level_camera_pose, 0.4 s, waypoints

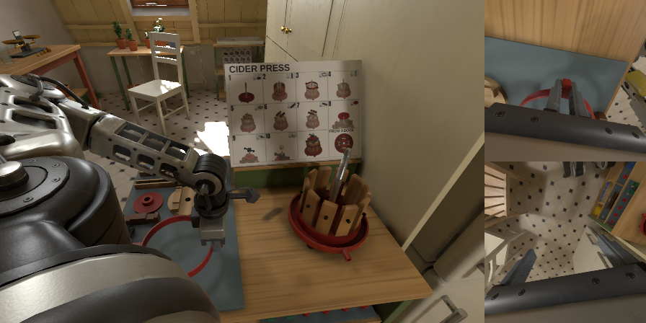R 433 110 -105, 0 100 0, -62 0 78, 110. L -60 477 322, 0 100 0, 6 0 -100, 14. Base. Head 52 37. Camera 539, 0 60 80, 100 0 0
R608528224500600500438500578110 L485619330500600500506500400014 B500500500 E500500

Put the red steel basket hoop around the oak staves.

L486604331499600501459500409000
